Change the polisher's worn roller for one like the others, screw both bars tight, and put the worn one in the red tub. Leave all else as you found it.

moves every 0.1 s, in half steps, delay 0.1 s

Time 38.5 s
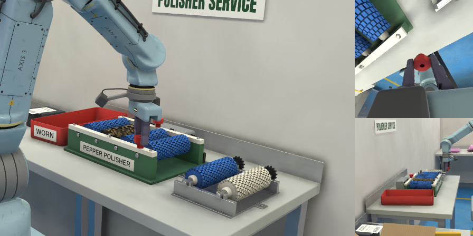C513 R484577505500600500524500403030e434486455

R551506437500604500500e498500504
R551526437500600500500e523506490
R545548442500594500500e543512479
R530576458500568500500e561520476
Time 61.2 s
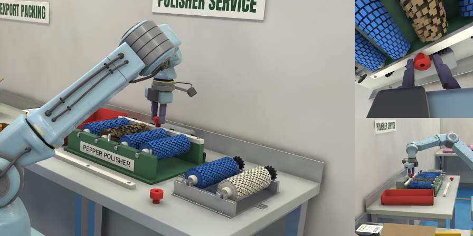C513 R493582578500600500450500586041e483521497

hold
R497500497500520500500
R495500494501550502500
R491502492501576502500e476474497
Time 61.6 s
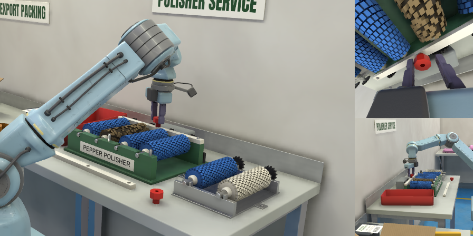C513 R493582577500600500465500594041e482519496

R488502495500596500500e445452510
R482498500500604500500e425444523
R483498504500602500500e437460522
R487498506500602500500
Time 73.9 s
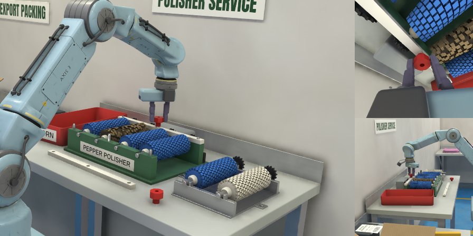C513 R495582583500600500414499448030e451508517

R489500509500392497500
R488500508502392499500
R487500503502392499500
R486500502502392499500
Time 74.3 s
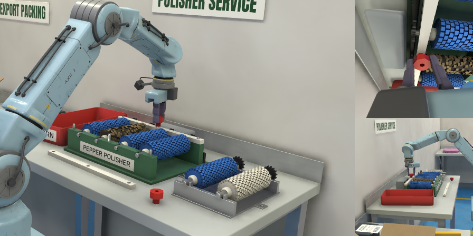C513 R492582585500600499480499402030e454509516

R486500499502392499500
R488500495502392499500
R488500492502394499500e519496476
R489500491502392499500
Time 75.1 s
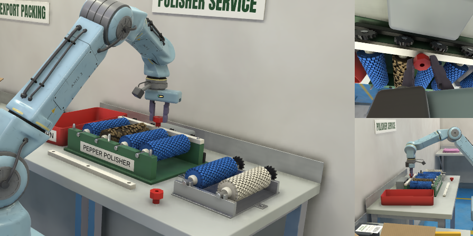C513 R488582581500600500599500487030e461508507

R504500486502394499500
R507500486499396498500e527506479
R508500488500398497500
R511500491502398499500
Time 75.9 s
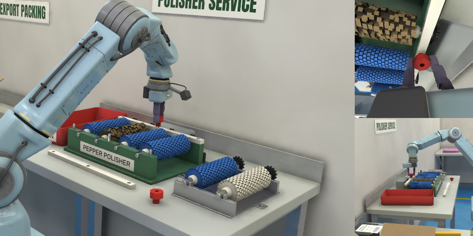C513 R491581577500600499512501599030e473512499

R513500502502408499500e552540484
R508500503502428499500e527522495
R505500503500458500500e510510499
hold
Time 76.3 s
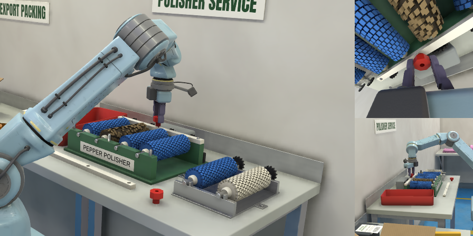C513 R493581578500600500453500588030e481518498

hold
hold
R500500500500500500511
hold
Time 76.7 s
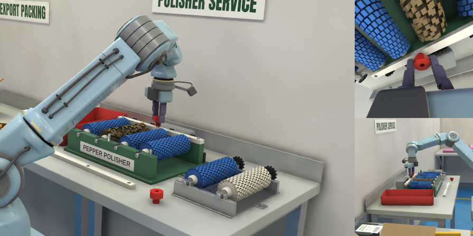C513 R493581578500600500450500587031e481518498

hold
hold
R499500498500516500500
R495502494500546500500
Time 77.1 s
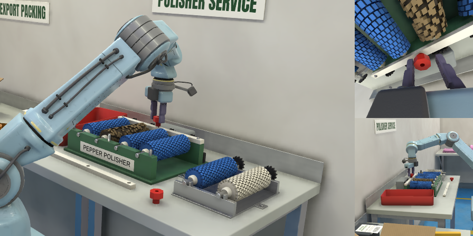C513 R493581577500600500454500589041e480518498

R489502491500574500500e475474498
R485500495500592500500e444454512
R484498500501602502500e435454519
R485498505502602499500
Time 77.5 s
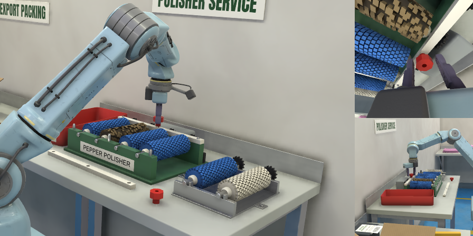C513 R490582576500600500518500598041e471510500

R487500506500600500500
R487500509500600500500
R489500512500602500500
R491500514500602500500
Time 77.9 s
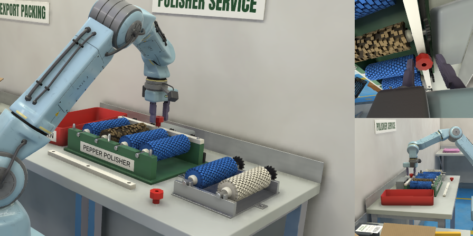C513 R488582578500600500582500557041e464507503

R493500514500602500500
R497500515501604502500
R500500518501606502500e487504522
R504500517500606500500e488506523
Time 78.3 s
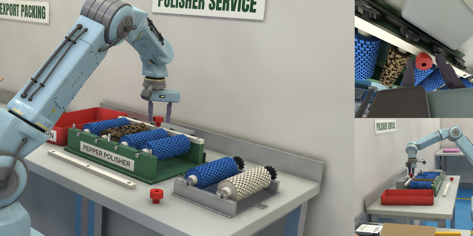C513 R487581582500600500598500482041e460507508

R509500516498608501500
R510500515500610503500
R513500512500608500500
R515500508500608500500
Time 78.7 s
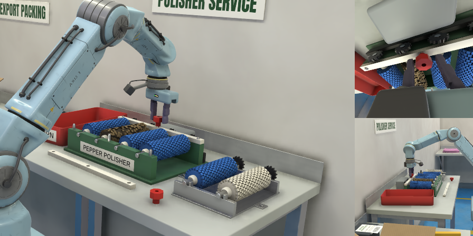C513 R489582585500600500552500415041e456508513

R515500505500606500500
R517500501500606500500
R517500498501606502500
R518500493501608502500e494502508
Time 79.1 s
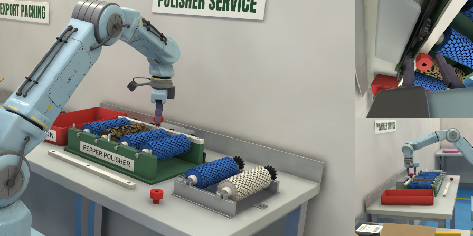C513 R493582585500600500474500403041e453509517

R516500491500608503500e492500507
R512500490500608503500e488498508
R509500486500606500500
R507500483500608500500
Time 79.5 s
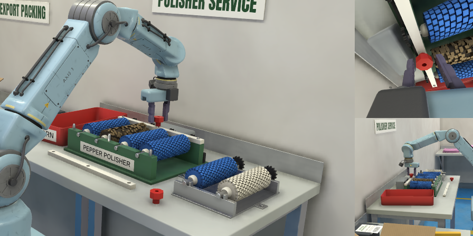C513 R496582583500600500412500453041e450508518

R504500483500606500500
R499500487500588500500
R495500491500566500500
R496500495500538500500
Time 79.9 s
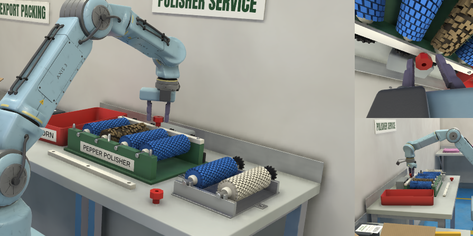C513 R496582580500600500402500519041e445507519

R499500498
hold
hold
R500500500500500500460
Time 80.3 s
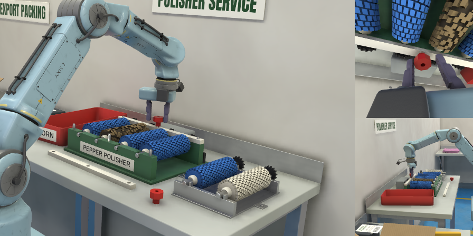C513 R495582580500600500403501524041e445507519

hold
hold
hold
hold
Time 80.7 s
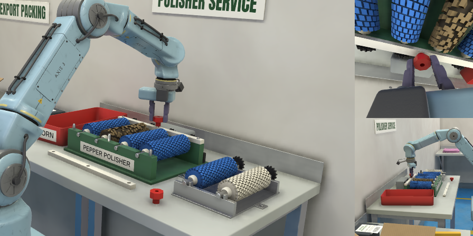C513 R495582580500600500403500525031e445507519

hold
R503500500500492500500
R504500505500464500500
R504500507500434500500
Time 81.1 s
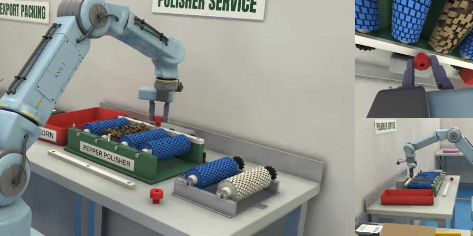C513 R495582580500600500401500513030e446507519

R502500511500408500500
R498500513500394500500
R495500512500388500500e526504488
R492500512499386498500e526504488
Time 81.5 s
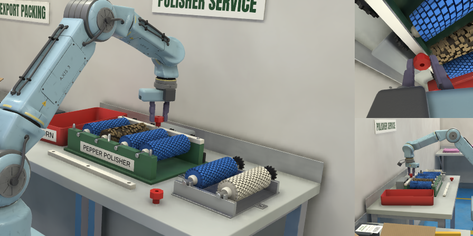C513 R494582583500600500419500442030e450508518

R489500509500388497500e519502489
R490500506502388499500
R487500503502388499500
R487500501502390499500
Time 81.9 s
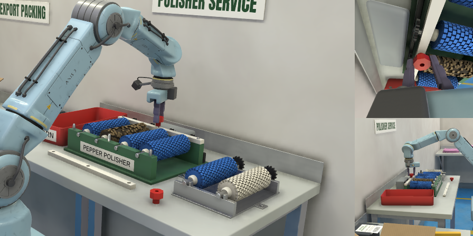C513 R492581585500600499491499400030e454509515

R487500498502390499500
R488500495502390499500
R489500491502388499500
R491500489502388499500
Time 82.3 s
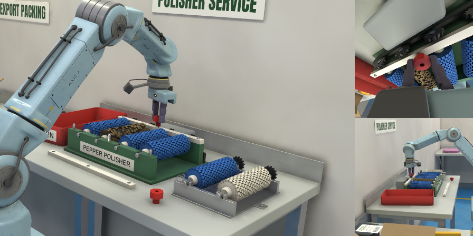C513 R489581584500600499568500427030e457508512

R492500488502390499500e520498475
R497500487502394499500
R499500487502394499500
R501500486502394499500
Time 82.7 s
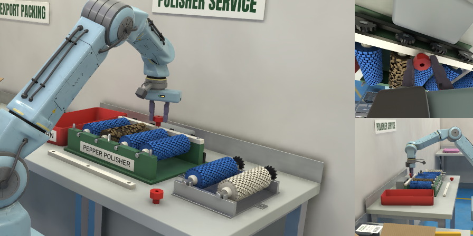C513 R488581581500600500600500501030e461508507

R505500488502398499500
R506500489500398500500
R508500491499398498500
R509500492502400499500
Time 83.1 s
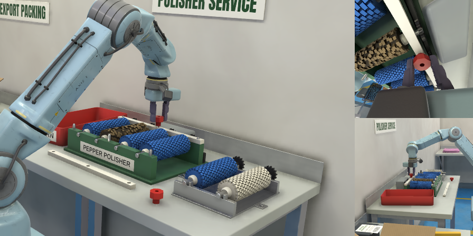C513 R489581578500600499570500571030e465508503

R508498493502426499500e521506484
R503494497500462500500
R500494500500486500500
R500496500
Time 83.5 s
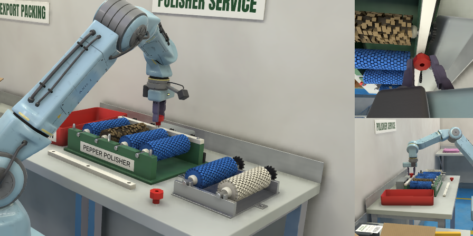C513 R490580578500600500540500592030e468509501

hold
hold
R499482498500512500500
R496466490500526500500
R490470464500556500500
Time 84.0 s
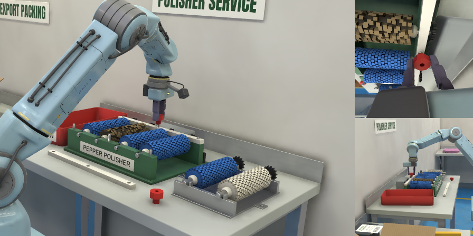C513 R490578577500600500546500589030e466507500

R486488435498584501500
R486496420498600501500
R485502415500606500500
R486504414500610500500
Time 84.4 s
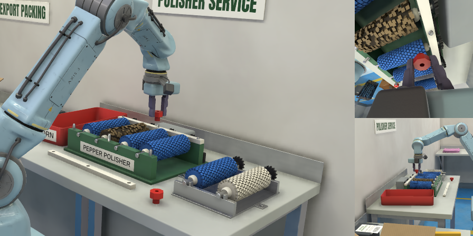C513 R487575563500600500590500544030e455497489

R490504416500610500500
R496504416500608500500
R496502416501606502500
R498502415500606503500
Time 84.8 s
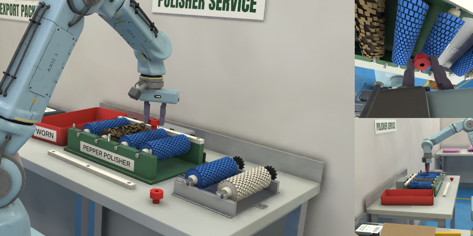C513 R485576544501600500592500462030e442490480

R501504412498606501500
R504504410498608501500
R505502408500608500500
R507504407500608500500
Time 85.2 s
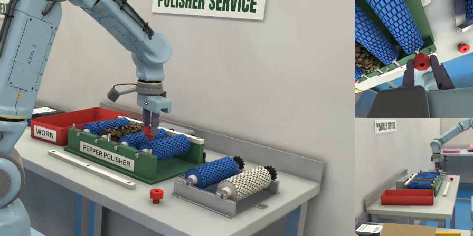C513 R485577524500600500535500406030e431486474

R507508401498608501500
R507526404498604501500
R506550415500596500500
R505578445500566500500
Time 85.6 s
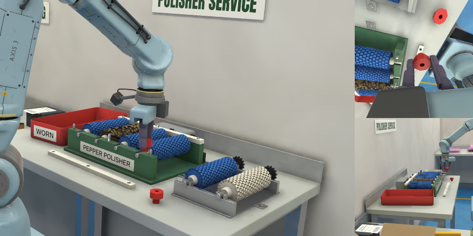C513 R487581503500600500457500410030e427485470

R502594472500538500500
R501580492500518500500e560514509
R499556498500506500500
R502536499
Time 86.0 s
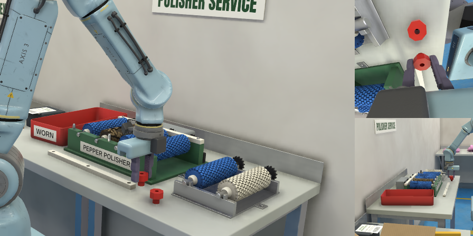C513 R487599497500600500434500425030e439487471

R501524502500500500500
R500510500
hold
hold
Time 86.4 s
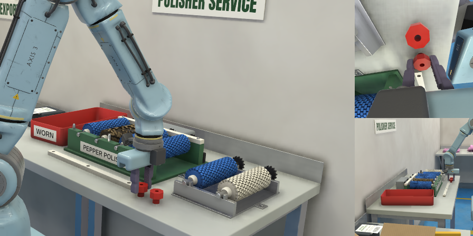C513 R487602497500600500434500425030e442488472

R500506500500500500510
R500506500500500500508
hold
hold
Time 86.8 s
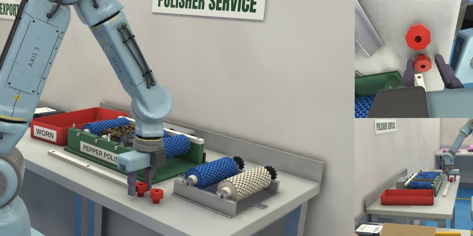C513 R487603497500600500434500425038e442488473

R501486502
R503466503
R504436510
R503408521
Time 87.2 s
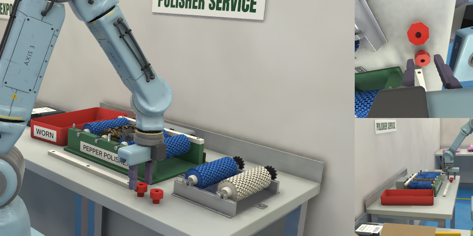C513 R488596498500600500434500425038e436487471

R502404546
R505422575
R508452604
R509480617
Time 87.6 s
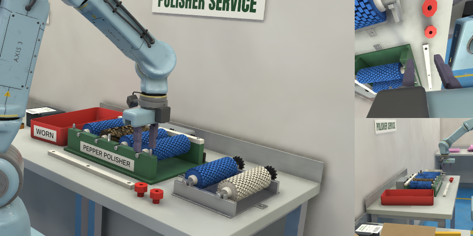C513 R489578514500600499434500425038e431486473

R508498623
R508502625
R508502625
R510502624
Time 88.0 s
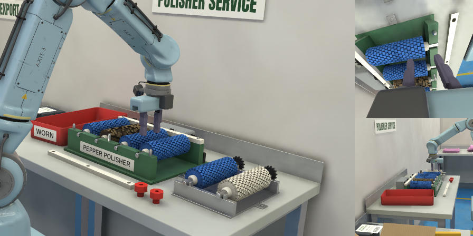C513 R491578541500600499434499425038e443491485

R510502624503498500500
R508500623
R508500623e544550575
R507502618
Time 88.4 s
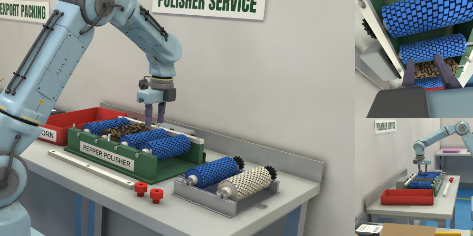C513 R492578568500600500434500425038e453500501

R507510594
R504520560
R504520529
hold
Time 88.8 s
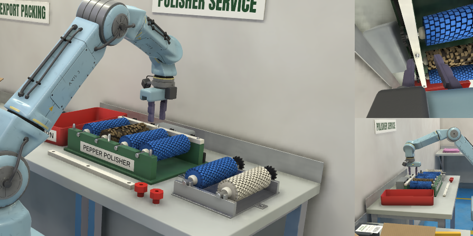C513 R493581583500600500434500425038e458509512

hold
hold
hold
hold
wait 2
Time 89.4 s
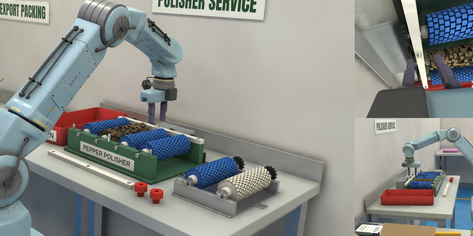C513 R493582583500600500434500425038e458509512

R500518500
R500534500
R499534498
R496522498
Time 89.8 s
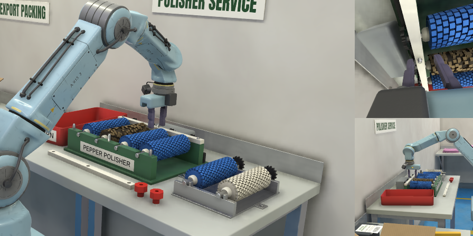C513 R493587583500600500434500425038e458510513

R497512497
R500504500
hold
hold
